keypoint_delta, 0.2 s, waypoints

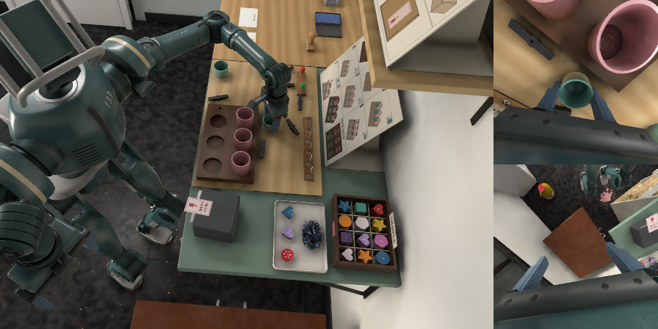R -299 715 208, 0 100 0, 48 0 88, 110. L 121 991 807, 0 100 0, -36 0 93, 55. Base. Camera 1031, 3 84 54, 100 -4 0

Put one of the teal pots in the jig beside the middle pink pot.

L500484500502500495498500505 B500500500
